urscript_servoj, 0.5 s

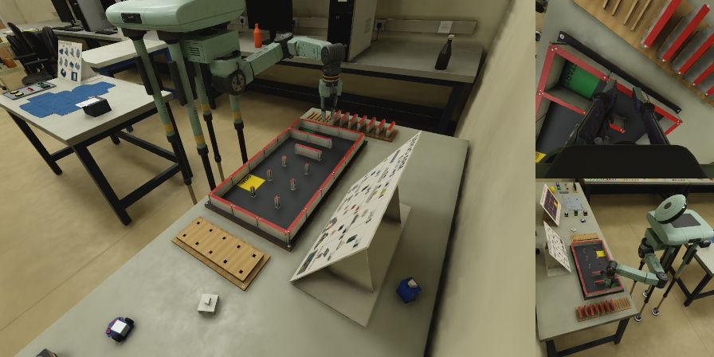R joints -85 99 81 117 78 93 23, 612 178 861, 0 0 -100, 84 54 0, 25. Torso joints 595. Base. Camera 1021 -807 1382, -48 60 -64, 82 57 -7
servoj([-1.4759, 1.7263, 1.4138, 2.0478, 1.3588, 1.6314, 0.4036])
rq_move(202)
set_torso([0.595])
set_base([0.000, 0.000, 0.0000])

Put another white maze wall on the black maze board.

servoj([-1.5995, 1.6561, 1.4262, 1.8676, 1.4476, 1.6832, 1.2814])
set_base([0.000, 0.000, 0.0001])
